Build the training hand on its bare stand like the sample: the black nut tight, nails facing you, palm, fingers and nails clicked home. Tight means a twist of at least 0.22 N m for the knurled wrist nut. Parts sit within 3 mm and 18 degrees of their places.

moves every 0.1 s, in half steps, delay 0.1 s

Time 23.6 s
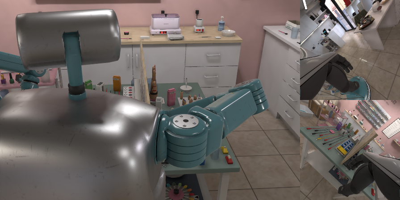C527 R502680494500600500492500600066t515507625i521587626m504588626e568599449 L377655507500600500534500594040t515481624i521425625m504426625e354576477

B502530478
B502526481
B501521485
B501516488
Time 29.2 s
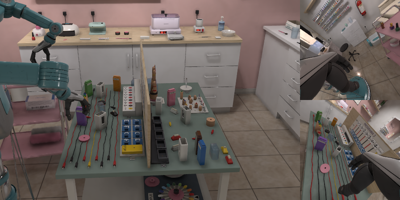C527 R416680571500600500574500568066t515507625i521587626m504588626e419599491 L349655678500600500595500531040t515481624i521425625m504426625e309576677

B541543459
B537540462
B532535467
B525528474
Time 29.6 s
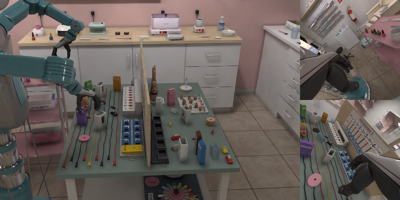C527 R427680582500600500581500558066t515507625i521587626m504588626e420599502 L374655697500600500598500519040t515481624i521425625m504426625e334576701

B517519482
B509509491
hold
hold
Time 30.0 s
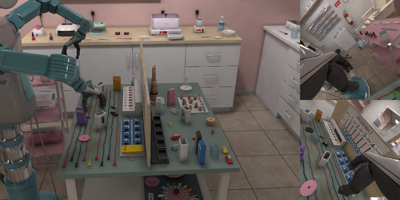C527 R431680586500600500584500554066t515507625i521587626m504588626e421599508 L383655703500600500599500515040t515481624i521425625m504426625e347576711

hold
hold
hold
hold
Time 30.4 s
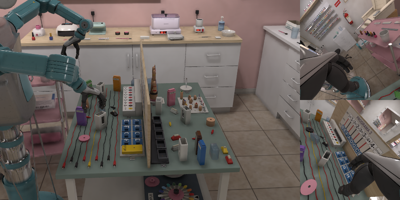C527 R431680586500600500584500554066t515507625i521587626m504588626e421599507 L383655702500600500599500515040t515481624i521425625m504426625e347576710

hold
R485512508
R470528516
R453544526
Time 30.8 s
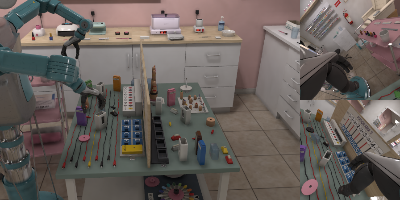C527 R428683587500600500584500554066t515507625i521587626m504588626e422601510 L383655702500600500599500515040t515481624i521425625m504426625e347576711

R447556530
R447572530e499566552
R453584526500502500500e493570550
R466586518e487568539
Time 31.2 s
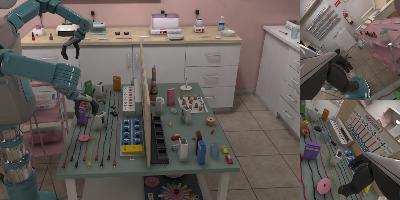C527 R419695593500600500584500554066t515507625i521587626m504588626e422611517 L383655702500600500599500515040t515481624i521425625m504426625e347576711

R478580510e484558524
R490564505e487544515
R497546500e489530509
R500524500
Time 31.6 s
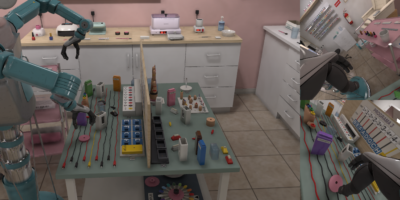C527 R415710595500600500584500554066t515507625i521587626m504588626e419623523 L383655702500600500599500515040t515481624i521425625m504426625e347576711

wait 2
R500500500
hold
R500504500
R500508500
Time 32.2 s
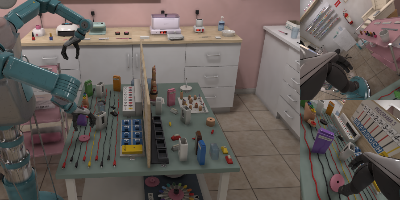C527 R415712595500600500584500554066t515507625i521587626m504588626e419625524 L383655702500600500599500515040t515481624i521425625m504426625e347576711

R500510500
R501512499
R501512499
R499512499
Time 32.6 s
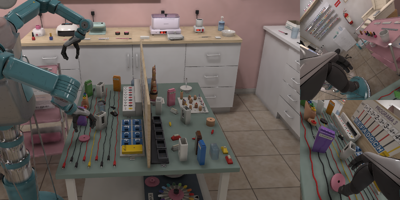C527 R415714595500600500584500554066t515507625i521587626m504588626e418626524 L383655702500600500599500515040t515481624i521425625m504426625e347576711

R499512499
R500512500
R500510500
R500510500
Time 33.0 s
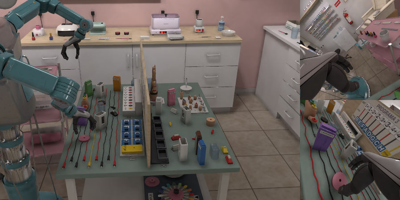C527 R415716594500600500584500554066t515507625i521587626m504588626e417628524 L383655702500600500599500515040t515481624i521425625m504426625e347576711

R500512500
R500512500
R500512500
R501512499
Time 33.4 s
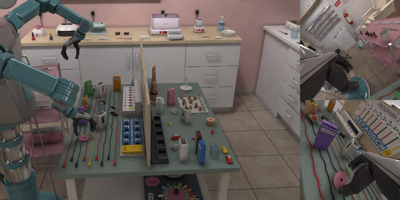C527 R415719594500600500584500554066t515507625i521587626m504588626e417630524 L383655702500600500599500515040t515481624i521425625m504426625e347576711

R501512499
R500512500
R500512500e498504506
R500512500e499502504
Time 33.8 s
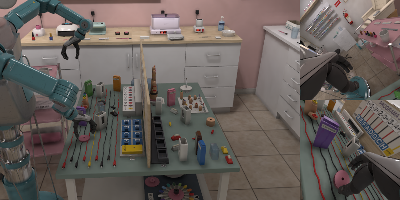C527 R415721594500600500584500554066t515507625i521587626m504588626e416631524 L383655702500600500599500515040t515481624i521425625m504426625e347576711

R500512500e497504503
R499512499
R500510500
R500512500e493514493
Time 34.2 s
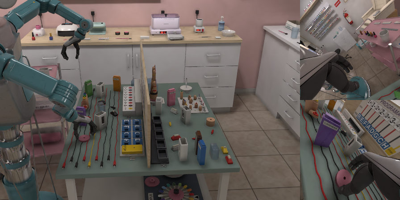C527 R415724594500600500584500554066t515507625i521587626m504588626e415632525 L383655702500600500599500515040t515481624i521425625m504426625e347576711

R500512500e491520489
R500512500e489518488
R500512500e491512495
R500512500
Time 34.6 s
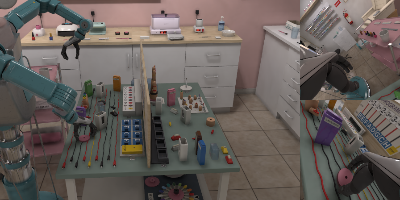C527 R415726594500600500584500554066t515507625i521587626m504588626e413636524 L383655702500600500599500515040t515481624i521425625m504426625e347576711

R500512500
R499500499
Rm500501500
hold
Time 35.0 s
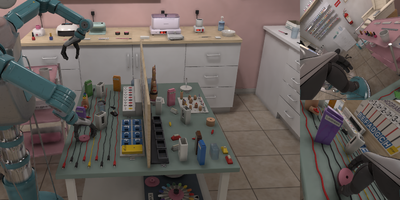C527 R415727594500600500584500554066t514506625i521587626m504587626e413636524 L383655702500600500599500515040t515481624i521425625m504426625e347576711

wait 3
Rt501501500i500497500m500497500
Rt501503500i500496500m500495500
Ri500496500m500495500
Rt500503500i500495500m500495500
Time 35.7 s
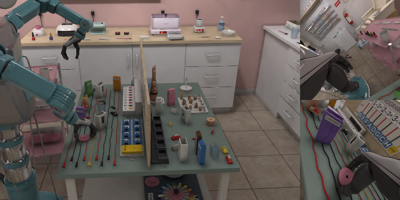C527 R415727594500600500584500554063t515507625i521585626m504585625e413636524 L383655702500600500599500515040t515481624i521425625m504426625e347576711

Rt500503500i500495500m500495500
Rt500503500i500495500m500495500
Rt500503500i500495500m500495500
Rt500504500i500495500m500495500
